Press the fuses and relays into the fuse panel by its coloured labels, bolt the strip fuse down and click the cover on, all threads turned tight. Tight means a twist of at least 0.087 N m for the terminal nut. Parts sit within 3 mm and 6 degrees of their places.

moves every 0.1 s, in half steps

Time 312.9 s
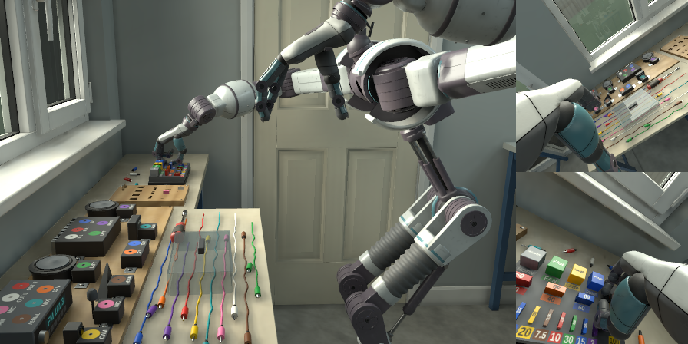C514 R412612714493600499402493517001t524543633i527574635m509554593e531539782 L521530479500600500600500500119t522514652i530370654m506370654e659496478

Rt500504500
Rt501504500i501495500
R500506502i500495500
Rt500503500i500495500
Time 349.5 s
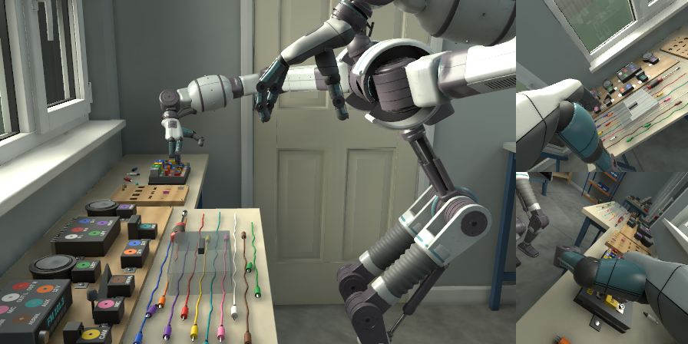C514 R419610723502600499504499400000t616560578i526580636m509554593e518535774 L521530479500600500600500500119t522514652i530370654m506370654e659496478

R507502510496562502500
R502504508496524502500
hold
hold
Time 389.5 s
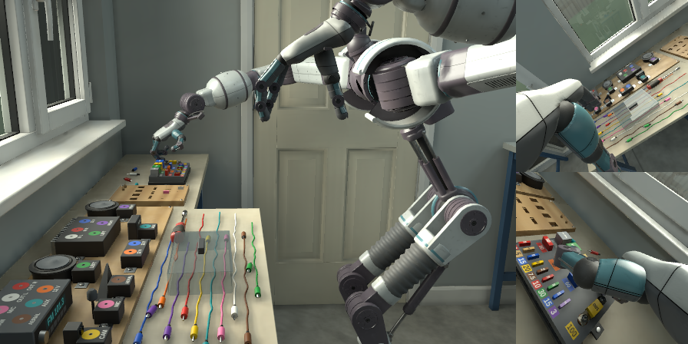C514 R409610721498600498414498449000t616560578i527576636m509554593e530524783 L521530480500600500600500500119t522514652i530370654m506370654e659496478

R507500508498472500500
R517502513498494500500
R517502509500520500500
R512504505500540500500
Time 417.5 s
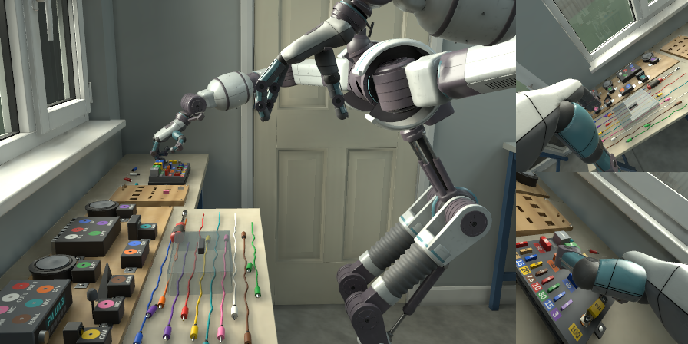C514 R409611720498600498412497453000t616560578i527576636m509554593e531527783 L521530479500600500600500500119t522514652i530370654m506370654e659497478

R502500504498462500500
R515504511
R517502513500510500500
R514500507500532500500
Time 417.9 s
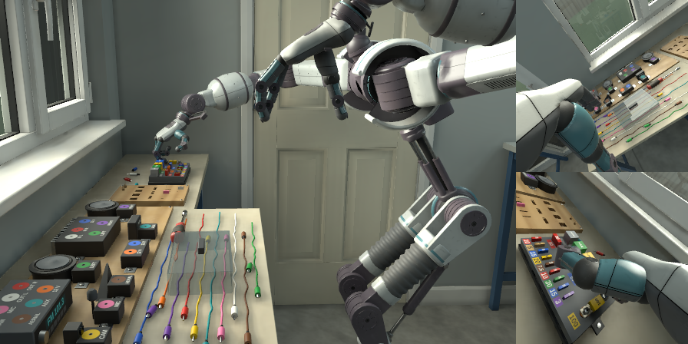C514 R411611721498600498415497448000t616560578i526581637m509554593e532528784 L521530479500600500600500501119t522514652i530370654m506370654e659496478

R510502503500546498500e512482507
R508504500500550498500e504484502
R506504498500552500500
R506504498500558500500
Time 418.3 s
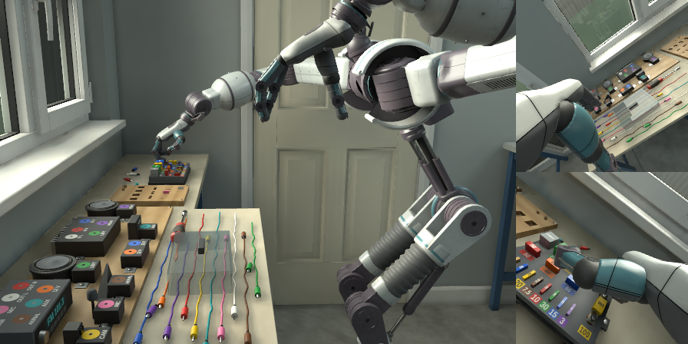C514 R412611721498600498402498483000t616560578i526582638m509554593e534525784 L521530479501600500600499501119t522514652i530370654m506370654e659496478

R506504498502562500500
R506504496502564500500
R506504494502572502500e465504480
R506506492502586500500
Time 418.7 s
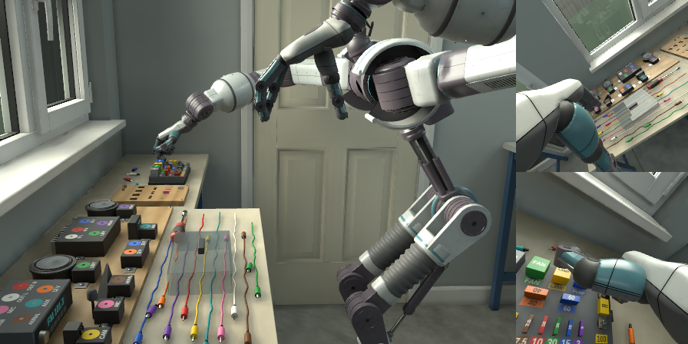C514 R412610720497600499406498533000t616560578i526582638m509554593e529527782 L521530480501600500600499500119t522514652i530370654m506370654e659496478

R505506488502596498500e425506451
R501506484504606498500e402508430
R499506484504612498500e393514415
R495506482504612498500e396520407
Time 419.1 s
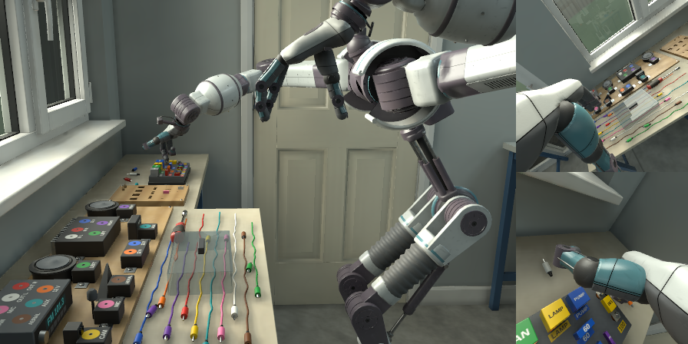C514 R412611718498600500457499590000t616560578i526581637m509554593e512529769 L521530480501600500600499500119t522514652i530370654m506370654e659496478

R495506484506598496500e411524412
R499504486506556496500e445516443
R501504490504518498500
hold
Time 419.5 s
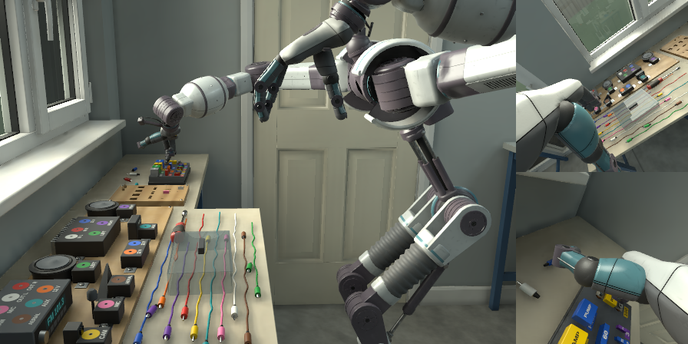C514 R411611717500600502491498600000t616560578i526582637m509554593e501531758 L521530480501600500600499500119t522514652i530370654m506370654e659496478

R504506494
R502506498
R500504508
R499504518500488502500
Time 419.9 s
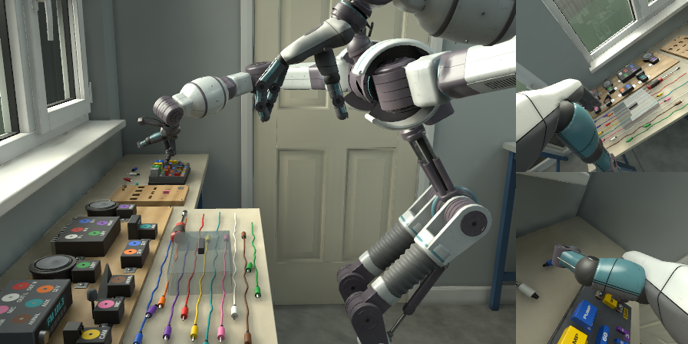C514 R411611718501600503489497599000t616561579i526578636m509554593e501532758 L521530479500600500600500501119t522514652i530370654m506370654e659496478

R495502518498446502500
R493498512498408502500e572478571
R496496508498390502500e585476577
R496496504498388504500e590482574
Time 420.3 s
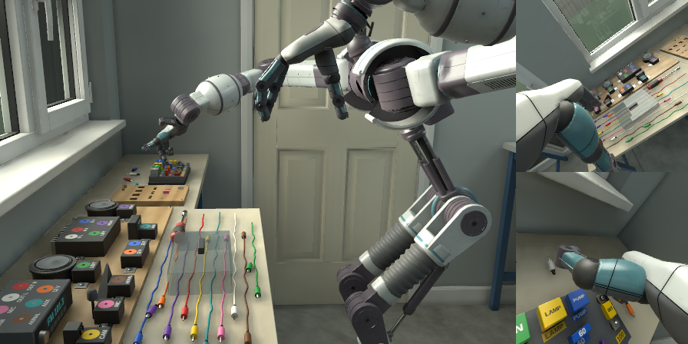C514 R410611720500600502430498571000t616560578i527576636m509554593e513528770 L521530480500600500600500500119t522514652i530370654m506370654e659496478

R496498502498394504500
R496496502496402504500
R496498502496416504500e556486536
R496498502496428504500
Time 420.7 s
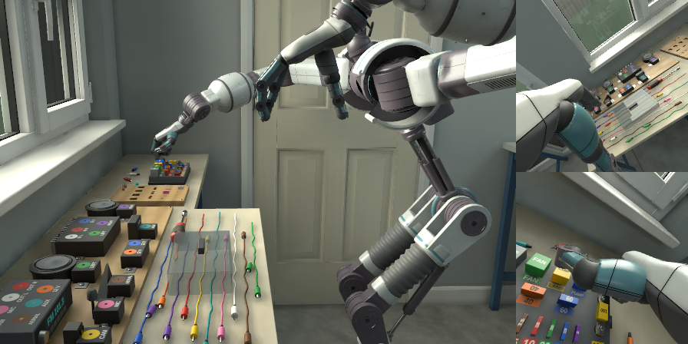C514 R410611720498600501401498511000t616560578i527576636m509554593e527526781 L521530480500600500600500500119t522514652i530370654m506370654e659496478

R496498500496436502500e523486513
R498500500496440500500
R498498500496444500500
R498498500498448502500
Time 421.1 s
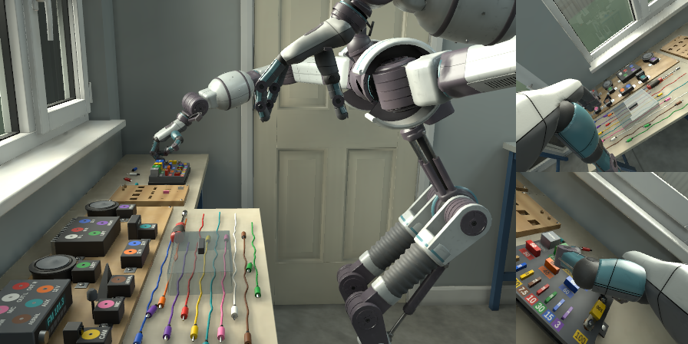C514 R409611720498600499405498468000t616560578i527576636m509554593e531524783 L521530479500600500600500500119t522514652i530370654m506370654e659496478

R496500500498452502500
R496498500498454500500
R506500506498468500500
R517502515
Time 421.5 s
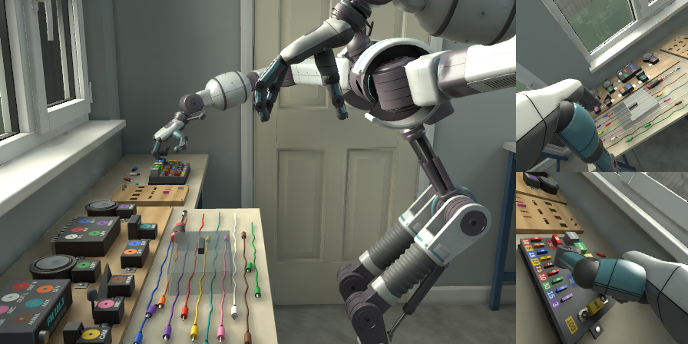C514 R410611721498600498418497443000t616560578i527576636m509554593e530527783 L521530479501600500600499500119t522514652i530370654m506370654e659496478

R517502513500514498500
R512502505500536498500
R508504500500546500500
R508504498500548500500e514510507
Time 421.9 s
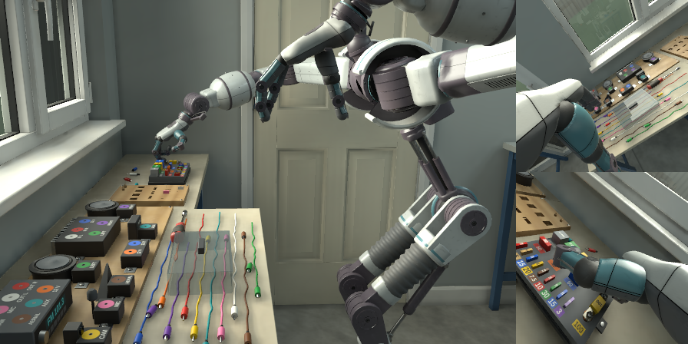C514 R412610721498600498406497465000t616560578i526581637m509554593e533525784 L521530479500600500600500501119t522514652i530370654m506370654e659496478

R508504498500552500500e514528507
R508504498500560500500e502536500
R508504497502566500500e490532493
R506504496502570500500e477520487
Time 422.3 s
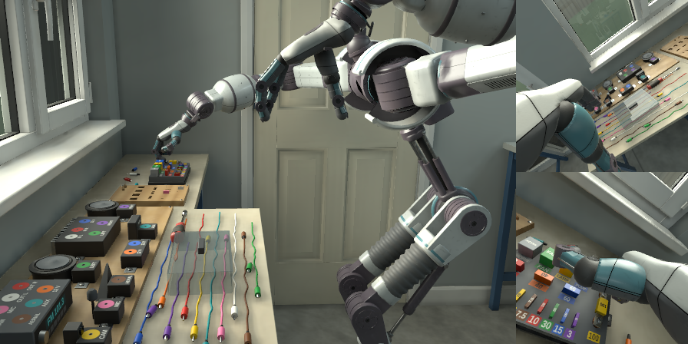C514 R412610720498600498400498509000t616560578i526583638m509554593e533531784 L521530479500600500600500500119t522514652i530370654m506370654e659496478

R504506494502582500500
R505506490502592500500e432512458
R503506486504602500500e417512445
R501506484504608498500e402516428
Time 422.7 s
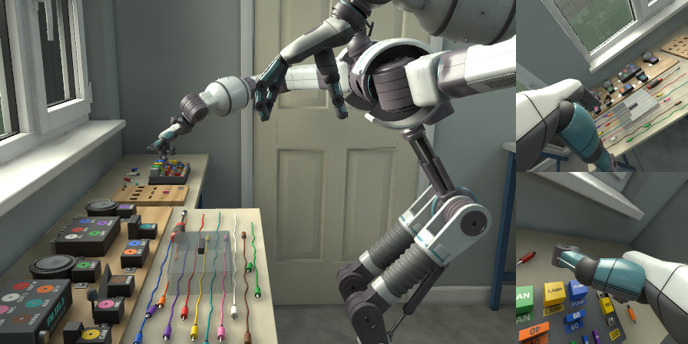C514 R413611719497600500430498571000t616560578i526582637m509554593e522534777 L521530480501600500600499500119t522514652i530370654m506370654e659496478

R497506484504612496500e395524413
R495506482504612496500e402528408
R495504492506584498500e428522427
R494502508506538498500
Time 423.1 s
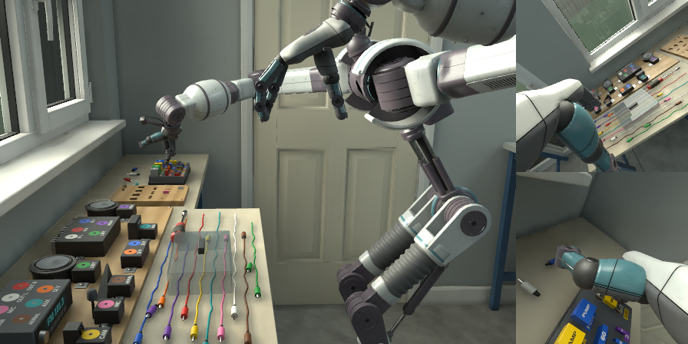C514 R411611718500600502490498599000t616560578i526579636m509554593e504538761 L521531479501600500600499500119t522514652i530370654m506370654e659496478

R497502516502482498500
R497500516500428500500
R495498512500396502500
R496496506498388504500
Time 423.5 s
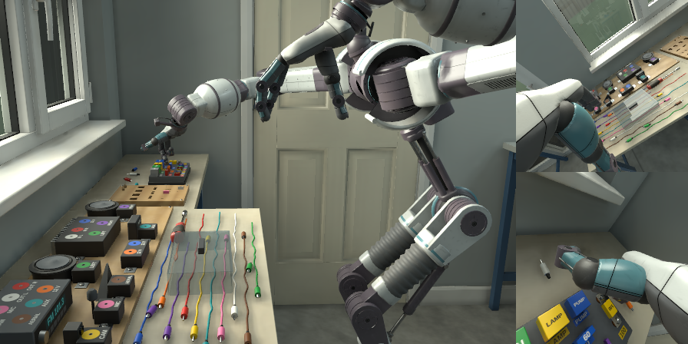C514 R410611720500600502439498580000t616560578i527576636m509554593e512537769 L521530480500600500600500500119t522514652i530370654m506370654e659496478

R496496502498390504500e590484570
R496498502498396504500
R496496502496404504500
R496498502496416504500e550488531
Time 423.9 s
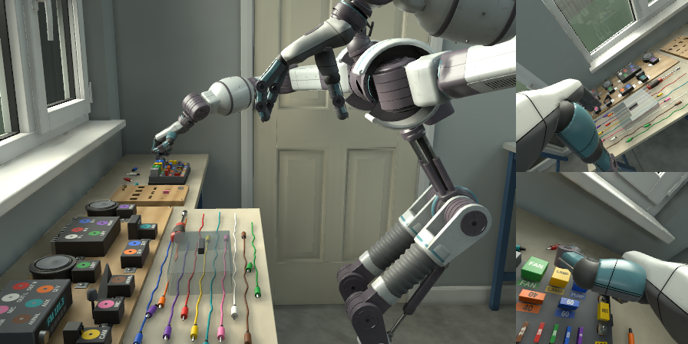C514 R410611720499600501402498517000t616560578i527576636m509554593e528535781 L521530479500600500600500500119t522514652i530370654m506370654e659496478

R496498500496426504500e531470520
R496498500496432502500e511458509
R496496500496438500500e500460502
R496496500496444500500
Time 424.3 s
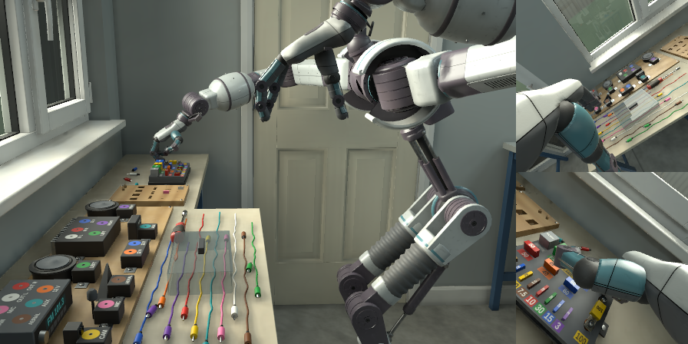C514 R409611720498600499405498469000t616560578i527576636m509554593e531527783 L521531479501600500600499500119t522514652i530370654m506370654e659496478

R498500500498448500500
R498498502498450500500
R506500506498466500500
R515502513498488500500
